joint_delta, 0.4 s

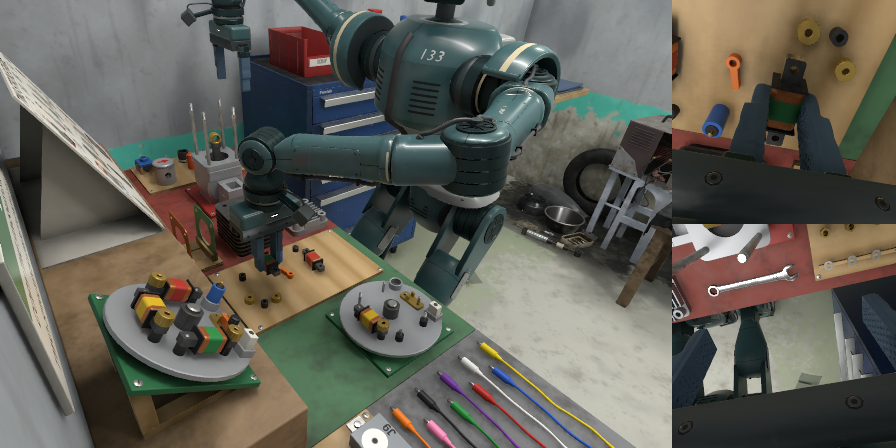R joints -14 120 29 117 -59 87 -142, 357 -322 259, 0 0 -100, 0 -100 0, 110. L joints 89 23 -97 82 -90 81 -31, 513 88 58, 0 -1 -100, 100 0 0, 21. Torso joints 351. Base. Camera 805 614 525, -54 -64 -54, -78 62 5

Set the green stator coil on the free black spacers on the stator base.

L534661509657512529777479 B500500500
